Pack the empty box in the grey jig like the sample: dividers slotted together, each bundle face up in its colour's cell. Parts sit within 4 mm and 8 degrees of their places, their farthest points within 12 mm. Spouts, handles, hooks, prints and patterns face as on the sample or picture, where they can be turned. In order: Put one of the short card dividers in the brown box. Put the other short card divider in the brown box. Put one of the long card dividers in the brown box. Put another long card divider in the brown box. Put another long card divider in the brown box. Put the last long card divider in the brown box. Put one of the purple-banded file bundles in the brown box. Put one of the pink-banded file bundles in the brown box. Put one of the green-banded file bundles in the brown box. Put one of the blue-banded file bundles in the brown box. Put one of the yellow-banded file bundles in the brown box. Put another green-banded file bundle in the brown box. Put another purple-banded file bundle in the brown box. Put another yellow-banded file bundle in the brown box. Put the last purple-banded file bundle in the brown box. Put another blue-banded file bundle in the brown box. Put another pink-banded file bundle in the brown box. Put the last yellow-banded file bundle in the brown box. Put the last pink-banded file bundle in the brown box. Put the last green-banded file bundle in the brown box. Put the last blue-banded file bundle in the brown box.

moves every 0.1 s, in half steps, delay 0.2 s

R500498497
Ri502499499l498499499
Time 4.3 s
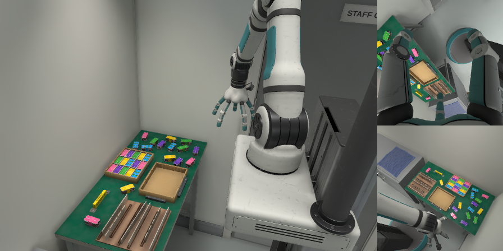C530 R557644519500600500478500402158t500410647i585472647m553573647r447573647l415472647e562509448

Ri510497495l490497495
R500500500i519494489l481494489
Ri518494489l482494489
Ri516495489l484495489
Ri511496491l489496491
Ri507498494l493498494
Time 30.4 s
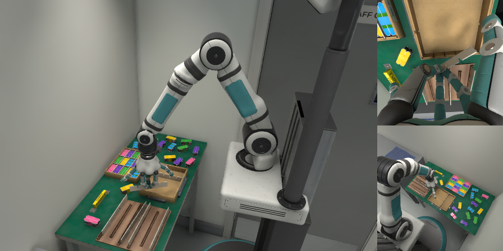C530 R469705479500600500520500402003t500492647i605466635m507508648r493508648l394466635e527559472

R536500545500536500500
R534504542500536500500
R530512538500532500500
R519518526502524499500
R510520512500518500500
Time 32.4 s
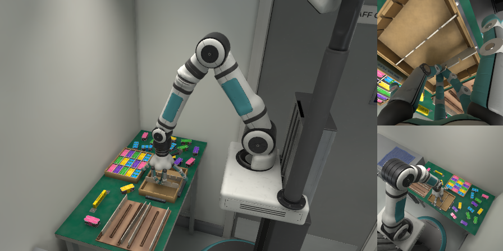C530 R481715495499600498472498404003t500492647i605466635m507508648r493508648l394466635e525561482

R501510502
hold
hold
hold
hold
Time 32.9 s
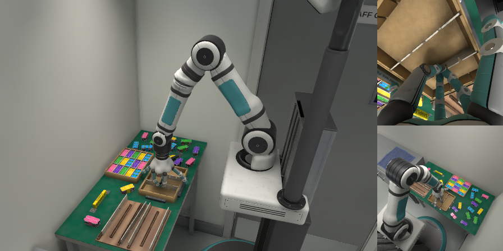C530 R481719495499600498472498404003t500492647i605466635m507508648r493508648l394466635e522564483

Rt500501499m498498498r502498498l498499498
Rm499499500r501499500l499500499
Rt500499500m500501500r500501500l499500500
Rl499500499
Rt500499500m501501499r499501499
Rt500499500m501501500r499501500l500499500
Rt500498500m501502500r499502500l499500500
Rt500498500i502499499m500501500r500501500l498499499
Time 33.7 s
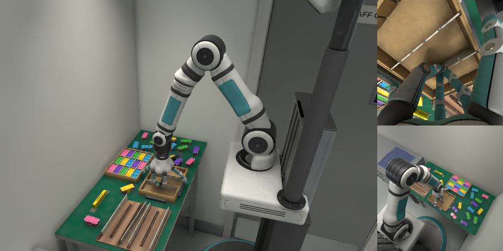C530 R481719495499600498472498404006t500491647i605466635m507509648r493509648l394466635e522563483

R503496500t500498500i505498497l496499497
R502484499i505498497m499500499r501500499l495498496
R499470498i504499497l496498496
R493462492500510500500i502499498l497499497
R488462486500520500500
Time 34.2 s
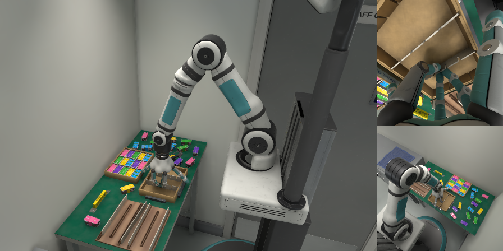C530 R481718495499600498472498404009t500488646i610464632m508510647r492510647l390465632e523563483

R479470479500526500500
R471480472500532500500i501500499
R466490466500536500500
R465496462500536500500i501500499
R463498460500538500500i502499498
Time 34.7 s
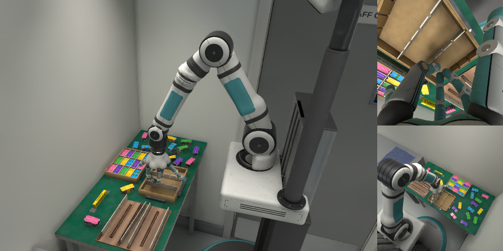C530 R476709490498600499454498411009t500488646i612463630m508510647r492510647l388464629e527559478

R462498462500538500500
R462498462498538501500
R463500463498538501500i501500499
R463500463500538500500
R463498463500538500500
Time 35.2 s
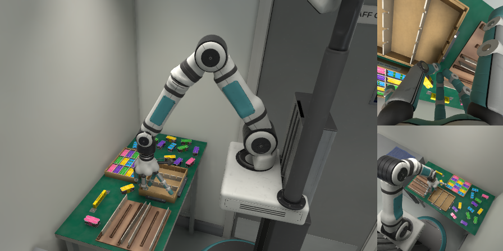C530 R466709480498600500429499430009t500488646i612463630m508510647r492510647l388464629e522561473

R462498462497538500500
R462496462498538501500
R463498463500538500500
R463498463500538500500i502499498
R462498464500538500500
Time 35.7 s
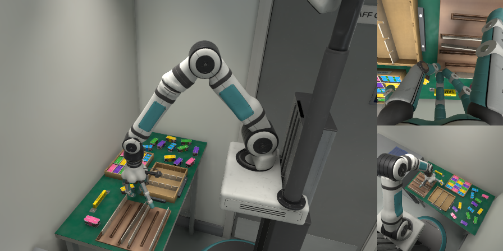C530 R454709468499600500407499463009t500488646i611464631m508510647r492510647l388464629e517565468

R462498462498538501500
R462500462498538501500i501500499
R463500463499538498500
R467508468499536498500
R471514472498534501500
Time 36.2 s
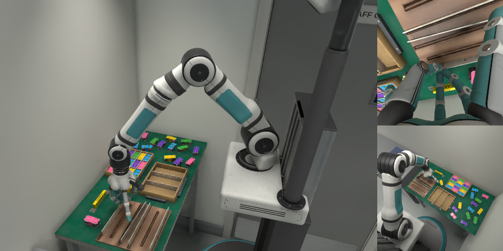C530 R444709457499600501400499499009t500488646i613463629m508510647r492510647l388464629e512570462

R482520482498528501500
R493520492498520501500
R502512499500510500500
hold
R501498502
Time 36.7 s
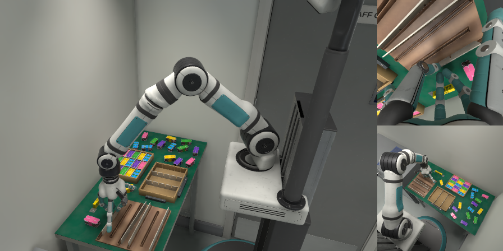C530 R437714451500600500404500527009t500488646i611464631m508510647r492510647l388464629e506576459

hold
hold
R500500506
R499502508498500501500
R501508507
R503512503
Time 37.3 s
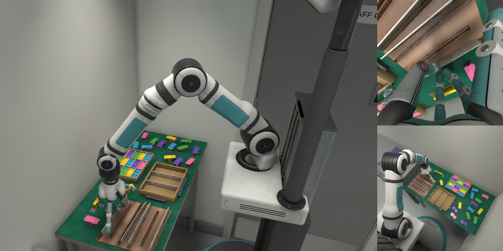C530 R437715451500600500404500528009t500488646i611464631m508510647r492510647l388464629e506577459

R501514502
R501512502
R503508500
hold
hold
